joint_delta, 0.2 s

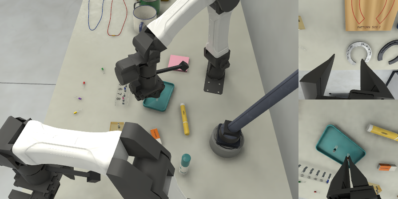R joints 44 10 113 56 90 -1, 250 -116 37, 1 1 -100, -71 70 0, 5. L joints 1 22 79 77 90 0, 394 296 113, 2 1 -100, 2 100 1, 75. Camera 133 476 806, 15 -59 -80, -97 -24 0

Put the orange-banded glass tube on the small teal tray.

R501507500500500501515
